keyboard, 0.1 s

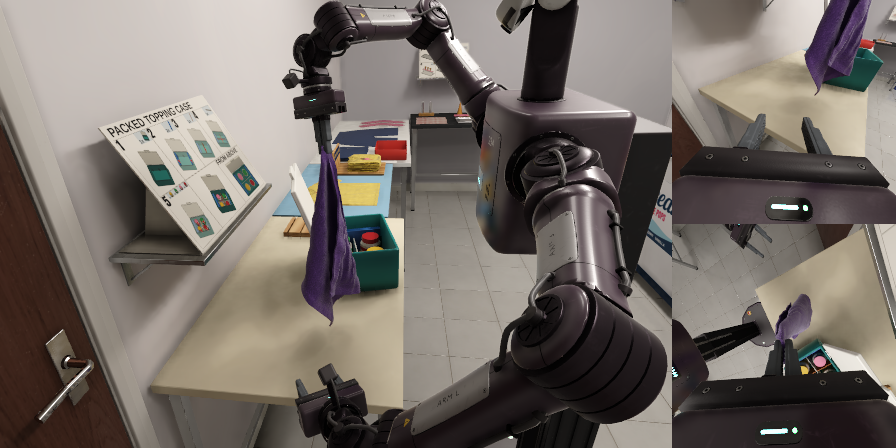R -37 234 896, 8 97 -25, -87 19 46, 3. L -70 597 564, -34 31 89, 93 -1 36, 52. Base. Camera 736, -2 43 90, 100 5 0

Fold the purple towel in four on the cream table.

R> a1 f1 q3 x3 L> d2 w7 e1
